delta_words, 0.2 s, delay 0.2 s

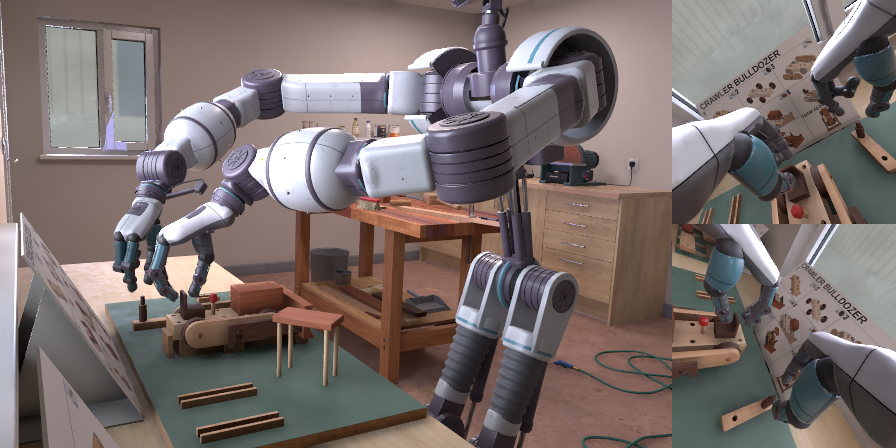R -395 313 1196, 1 100 0, -31 0 -95, 19, tips 21 31 153, 22 85 155, 9 54 93. L -277 296 1074, -4 100 -3, 85 5 52, 22, tips 21 -37 153, 33 -79 155, 10 -79 155. Base. Camera 437, 0 15 99, 100 -3 0

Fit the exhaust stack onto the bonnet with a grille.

R right 1 down 1 away 1 tipaway 0 close 1t500500500i500500500m500499499 L right 21 up 67 near 40 cw 14 open 1t500500500i500499500m500500500 B500500500
